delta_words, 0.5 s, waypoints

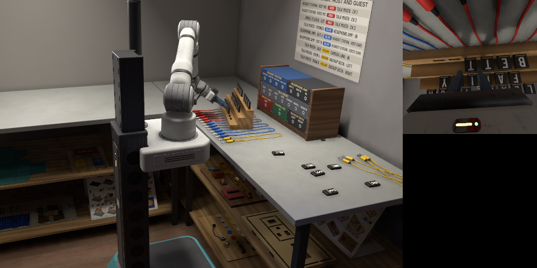R 150 719 2211, 81 58 7, -9 1 100, 35. Base. Camera 796, 1 38 93, 100 -3 0

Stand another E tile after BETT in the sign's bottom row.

R right 50 up 67 near 145 tipnear 18 cw 13 tipleft 17 open 9 B500500500
